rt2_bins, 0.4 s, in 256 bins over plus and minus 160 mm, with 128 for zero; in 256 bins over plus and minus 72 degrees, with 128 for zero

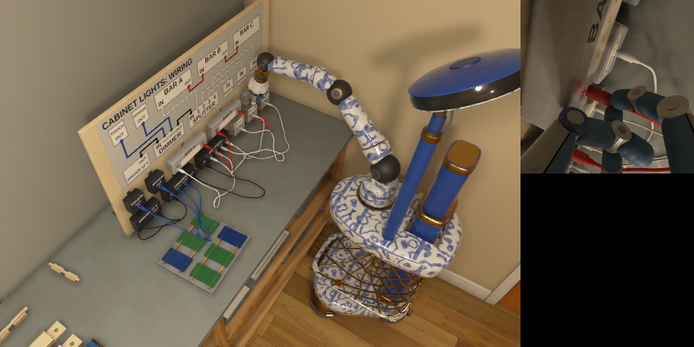R 721 -65 161, 29 -6 -96, -95 14 -29, 20, tips 0 28 101, 7 8 143, -9 13 145. Base. Camera -148 1131 1360, 38 -54 -76, -82 -57 0

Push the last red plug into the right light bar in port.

0 128 128 128 128 128 128 192 128 128 128 136 131 129 124 129 128 128 128 128
